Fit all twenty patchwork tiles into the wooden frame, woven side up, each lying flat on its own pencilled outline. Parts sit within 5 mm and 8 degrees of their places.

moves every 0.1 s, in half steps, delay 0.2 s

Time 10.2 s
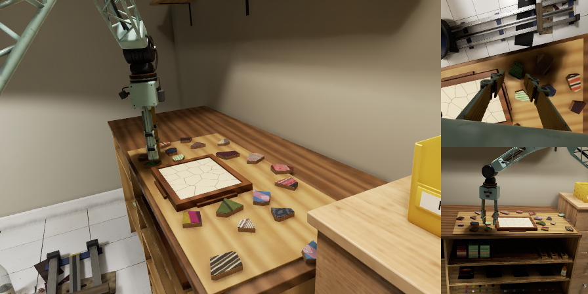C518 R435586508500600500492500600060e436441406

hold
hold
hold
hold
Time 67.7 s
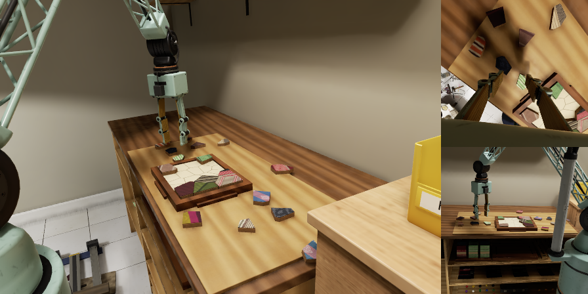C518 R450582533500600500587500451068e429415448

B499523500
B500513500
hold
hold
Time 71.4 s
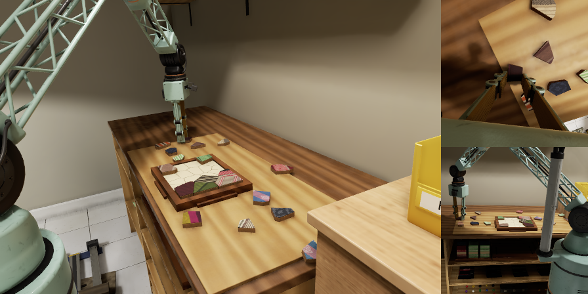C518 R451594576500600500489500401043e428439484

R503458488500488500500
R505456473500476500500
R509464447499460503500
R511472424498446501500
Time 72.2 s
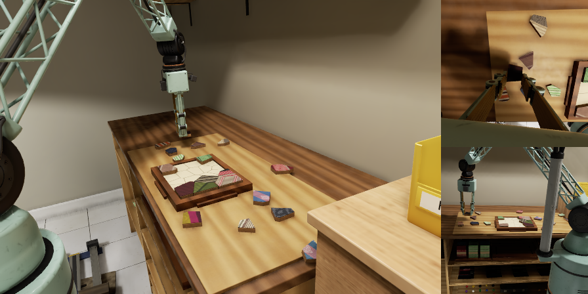C518 R454582554500600502539502408043e428421467

R509500388494440501500
R509498386494440501500
R507500387496440500500
R505500387496440500500
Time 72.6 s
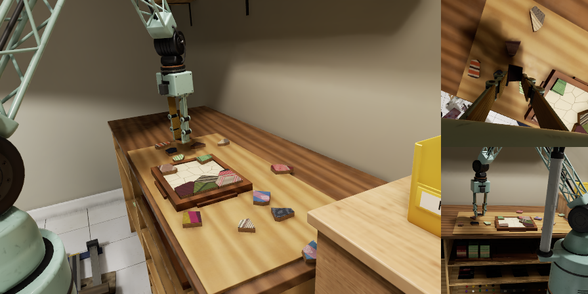C518 R457582530500600502575502434043e430410453

R504500386496438500500
R502500386493438499500
R501500387495440498500
R498500386496440500500
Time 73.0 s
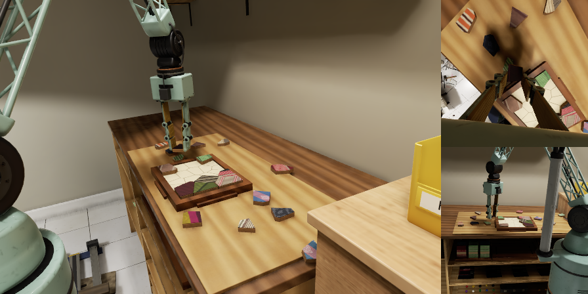C518 R458582509500600502595501469043e431404444

R498498386496438500500
R497500389496440500500
R496504405494448501500
R495510423494456501500
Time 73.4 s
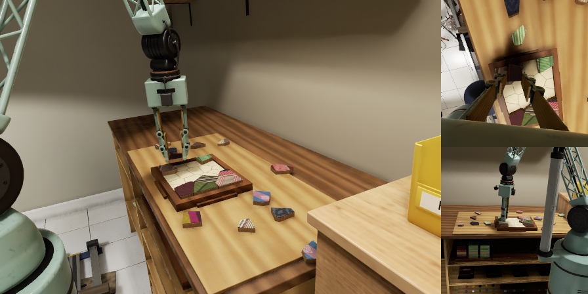C518 R457582483500600502598500518043e431395428

R498514448496470500500
R499514470496482500500
R499508487
R499504498497498499500
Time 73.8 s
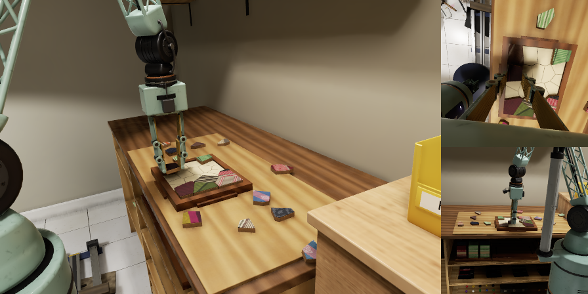C518 R457584471499600501592500540043e432393424

hold
R500500500
hold
hold
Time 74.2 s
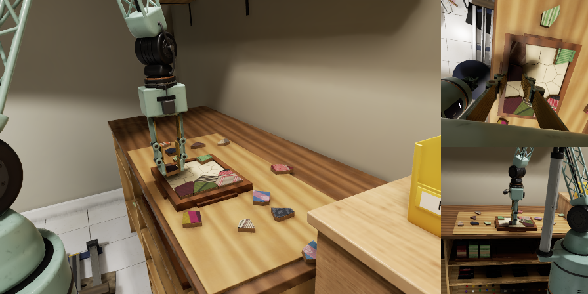C518 R456585470500600500591500542043e432394425

R500510500
R501522502
R503524501
R500516500
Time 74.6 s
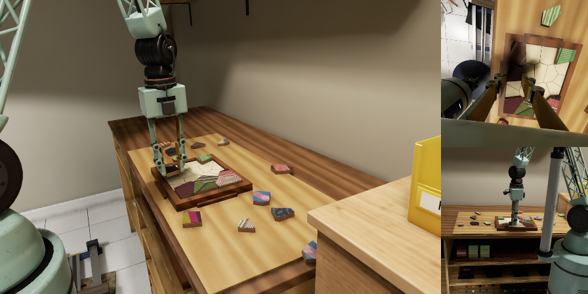C518 R457587470500600500591500542043e433395427

R496508502
R495504503
hold
hold
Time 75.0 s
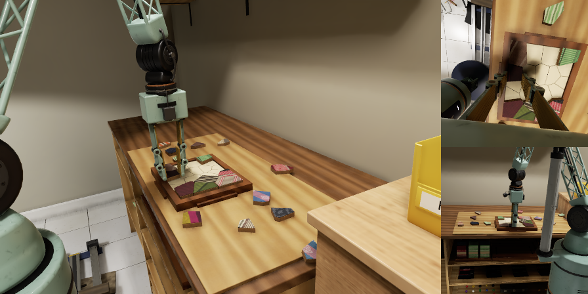C518 R456589470500600500591500542043e434396429

hold
R500500500500500500510
R500500500500500500508
hold
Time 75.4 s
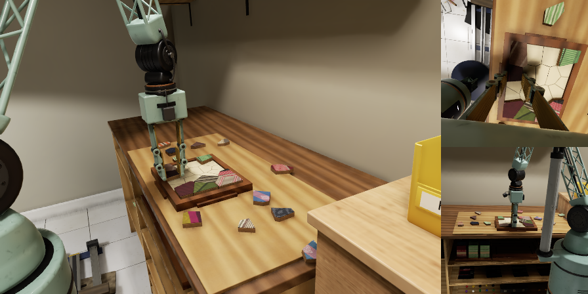C518 R456589470500600500591500542043e434396429

hold
R500494500
R500480500
R501472506500504500509
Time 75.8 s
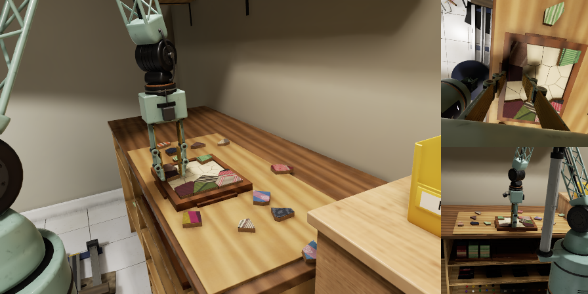C518 R456589470500600500591500542051e434396428

R501472517500514500500
R504484538500526500500
R509492558500540500500
R513500580498548501500
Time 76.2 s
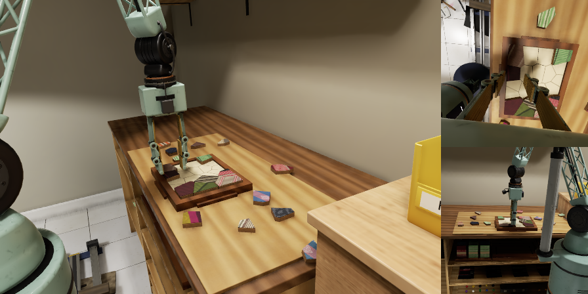C518 R456583474500600500594500533060e431394426

R515502594500550500500
R517502602502550499500
R518500604502550499500
R518500606503548501500
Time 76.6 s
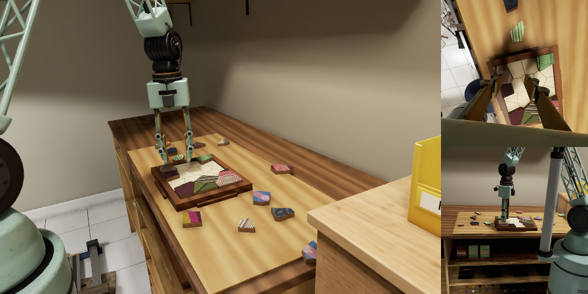C518 R459583493500600499600500497060e432400436

R517500607504548500500
R516502605504550498500
R515502603504550498500
R516502605505550497500
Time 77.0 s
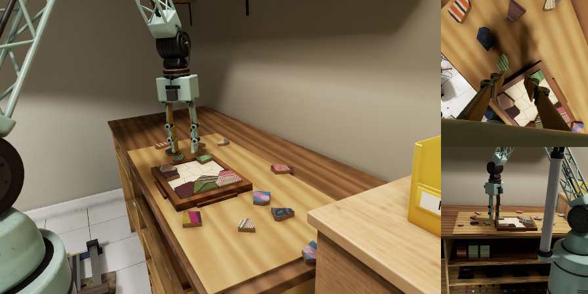C518 R463583515499600498592500462060e434408448

R516500605505550497500
R516502605504548498500
R518506606504548500500
R516512596506546499500
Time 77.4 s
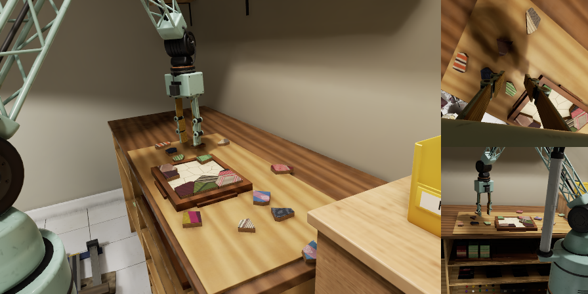C518 R466583534500600498575499434060e435414456

R513518580505540497500
R507522558505530497500
R506524537505520497500
R505518520504510500500
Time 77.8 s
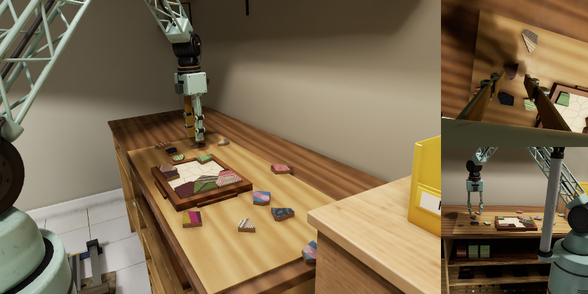C518 R469586553499600498551498414060e437425468

hold
hold
hold
R500500500502500499500
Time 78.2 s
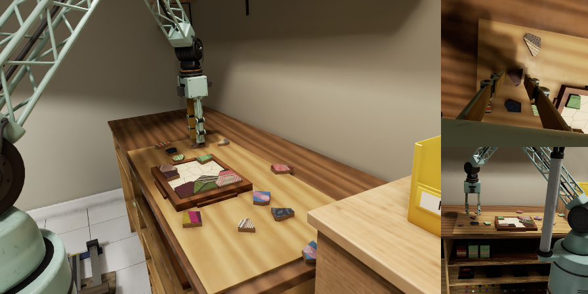C518 R469589557499600499545499411060e438430472

hold
R500500500
R500506500
R500516500
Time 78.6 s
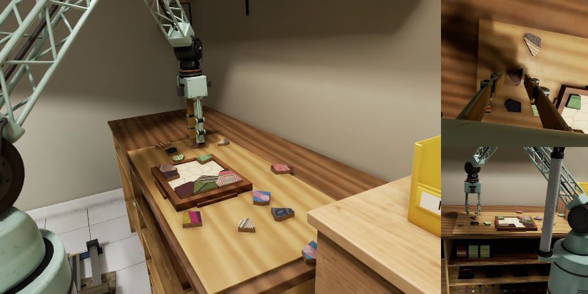C518 R469589557500600500545500411060e438429471

R500522500
R500520500
R500512500
R500506500
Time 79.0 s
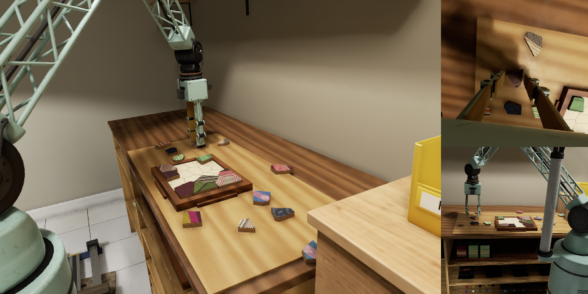C518 R469593557500600500545500411060e439431473

R500502500502500499460
R500500500500500500460
R500500500500500500460
R500500500500500500460
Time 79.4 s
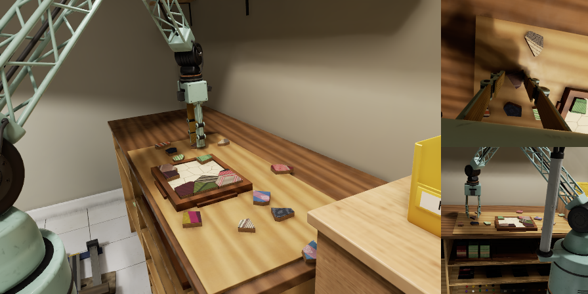C518 R469593557500600500545500411060e439431473

R500500500500500500460
R500500500500500500490
R500492500500500500490
R500476500500500500490
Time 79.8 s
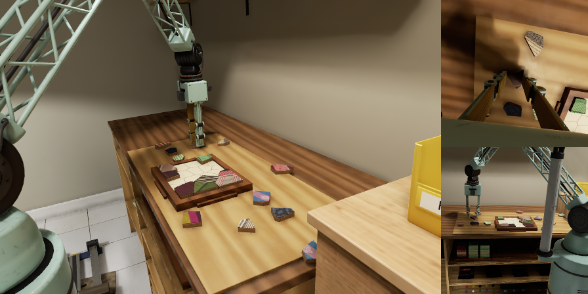C518 R469593557500600500545500411047e439431473

R500464496500492500500
R500458485500480500500
R499462465500464500500
R495468443498446501500
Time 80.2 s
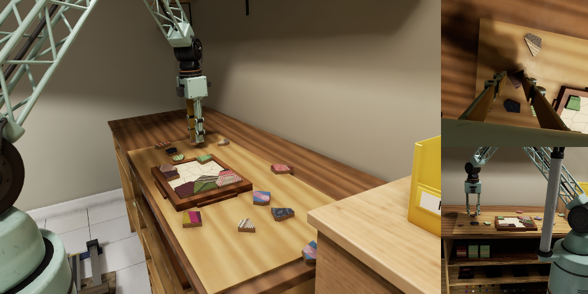C518 R469588556500600500548500412047e438429471

R493478424498434501500
R492486411498430501500
R493492404497430499500
R494496401496430500500
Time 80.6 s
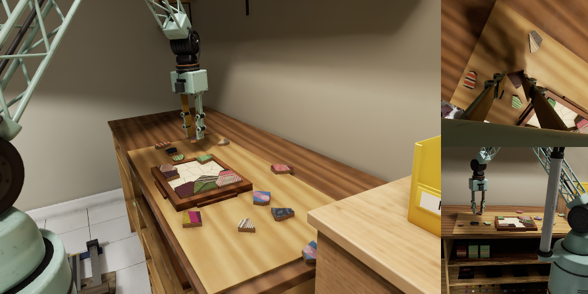C518 R468582543500600501579501439047e436420462

R492498402494430501500
R492500402494428501500
R492500402496430500500
R494500401496430502500
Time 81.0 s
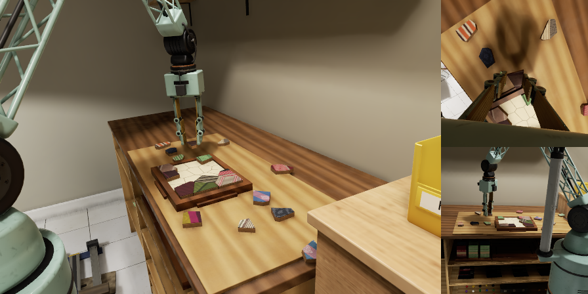C518 R467581523500600502599500487047e435410450

R491498400496430502500
R492500402496430500500
R492500402496430500500
R494500401496430500500
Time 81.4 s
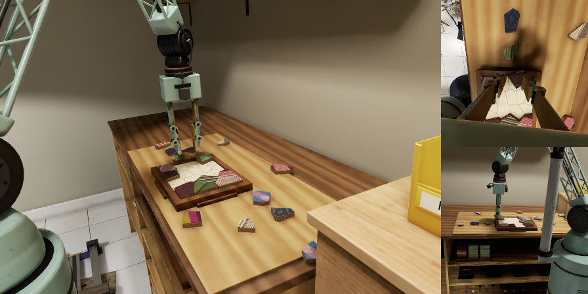C518 R465581499500600502590499544047e435401436

R492500402496430500500
R492500402496430500500
R492500402496430500500
R494498401496430500500
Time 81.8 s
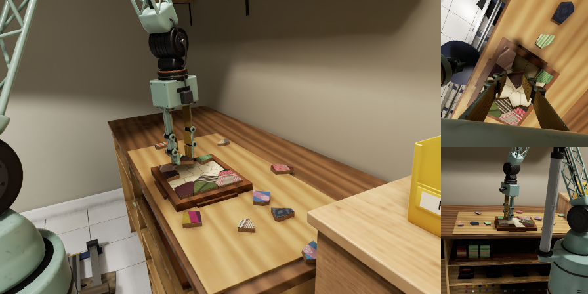C518 R464581481500600502561499579047e434396428

R494502410496434500500
R494506426496442500500
R495512447496456500500
R497514466496472500500
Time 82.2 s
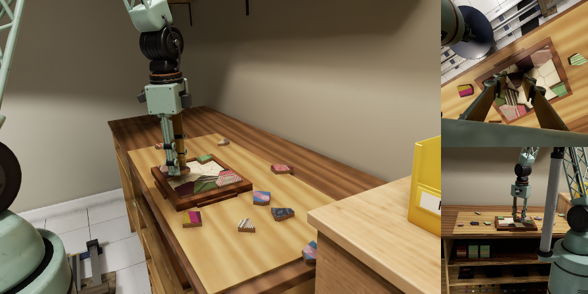C518 R462582460500600502511498599047e434391416

R499512483497486499500
hold
hold
hold
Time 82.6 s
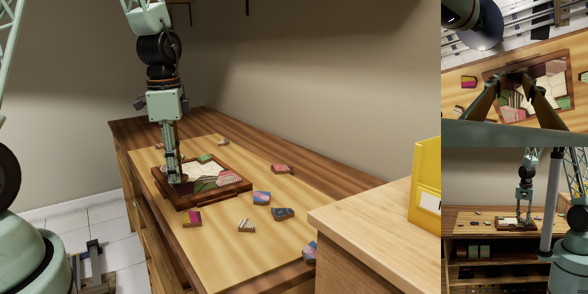C518 R462584455500600500498500600047e435391416

hold
R502512499
R502524499500498500500
R503522497
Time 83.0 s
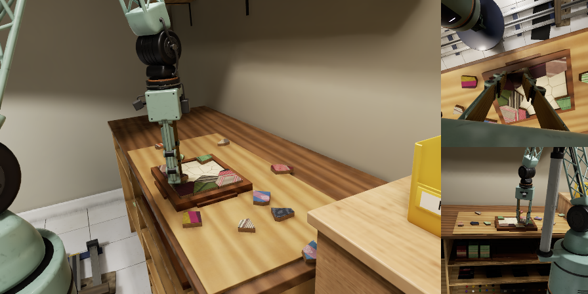C518 R462584455500600500498500600047e435391416

R502508495
R502500495
hold
hold
